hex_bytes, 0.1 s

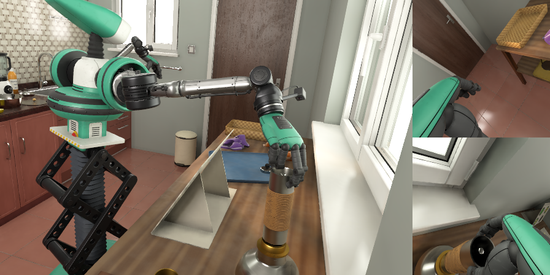R 193 272 614, 1 100 -2, 39 -3 -92, 49, tips 15 13 125, 24 77 125, 6 78 125, -10 42 56, -22 42 51. L -303 229 1825, 0 100 0, -67 0 -74, 96, tips 15 12 123, 21 -106 124, 4 -106 125, -13 -107 122, -28 -104 102. Base. Camera 597, 2 30 95, 100 -7 0

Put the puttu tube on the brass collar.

80080B8078187FC800A3A800800800800800800800800800800800800800800800800800800800800800000800800800800800800800800800800800800800800800800800800
